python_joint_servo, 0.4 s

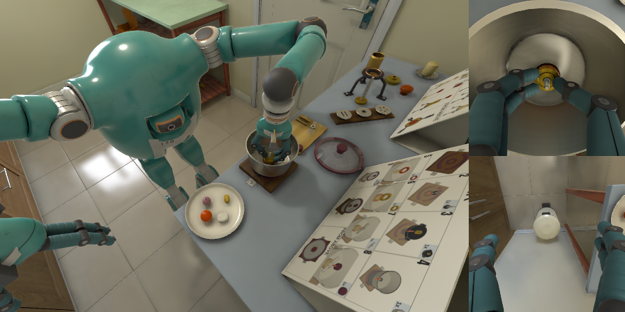R joints 10 127 30 100 -54 92 119, 426 -368 1053, 0 0 -100, 0 100 0, 126, tips 0 -75 146, 12 74 147, -12 74 147. L joints 113 64 -70 112 -79 92 -71, 461 131 928, 0 -1 -100, -82 -57 0, 16, tips 0 16 143, 12 -18 145, -12 -18 146. Torso joints 389. Base. Camera 683 -198 1422, -47 40 -79, 69 72 -5
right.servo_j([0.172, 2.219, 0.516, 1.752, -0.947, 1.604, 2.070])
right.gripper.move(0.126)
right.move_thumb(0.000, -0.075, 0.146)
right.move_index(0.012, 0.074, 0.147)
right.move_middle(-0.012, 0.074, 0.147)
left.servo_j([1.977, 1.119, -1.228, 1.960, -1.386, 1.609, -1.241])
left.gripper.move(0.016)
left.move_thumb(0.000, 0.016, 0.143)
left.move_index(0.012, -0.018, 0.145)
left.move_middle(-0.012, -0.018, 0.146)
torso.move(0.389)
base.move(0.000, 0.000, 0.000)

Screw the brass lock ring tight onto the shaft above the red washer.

right.servo_j([0.167, 2.221, 0.515, 1.753, -0.946, 1.599, 2.069])
left.servo_j([1.945, 1.115, -1.199, 1.967, -1.408, 1.621, -1.911])
left.gripper.move(0.001)
left.move_thumb(0.000, -0.009, 0.129)
left.move_index(0.012, 0.003, 0.136)
left.move_middle(-0.012, 0.005, 0.135)
torso.move(0.390)
